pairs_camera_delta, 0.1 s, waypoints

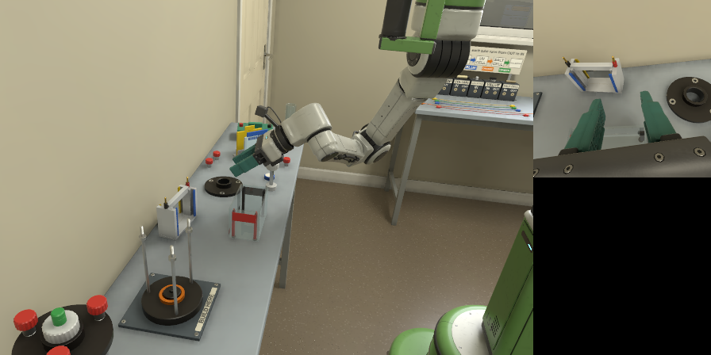R -75 -31 1045, -83 47 30, 6 -46 89, 47. Base. Camera 619, 5 -88 -46

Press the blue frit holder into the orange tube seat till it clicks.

position x=+29 y=-20 z=+45 rotation rx=-0.1 ry=+0.2 rz=-0.2 | base forward=+0 left=+0 turn_left=+0.0
